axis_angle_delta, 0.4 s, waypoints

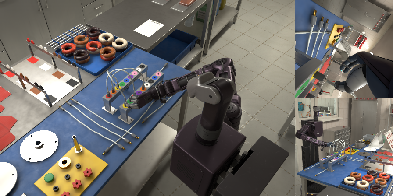R 519 -98 162, 88 38 -28, -39 92 3, 29, tips 13 19 105, 20 60 105, 5 60 105, -9 34 55, -18 33 50. Base. Camera -137 428 1077, 49 -48 -73, -70 -71 0

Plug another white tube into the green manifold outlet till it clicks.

position: -3.6 6.1 -0.4; rotation: -0.06 0.51 0.86 27.8; gripper: 2.9; thumb: 0.0 0.0 0.0; index: 0.0 0.0 0.0; middle: 0.0 0.0 0.0; ring: 0.0 0.0 -0.1; little: -0.1 0.0 0.0
base: 0.0 0.0 0.0
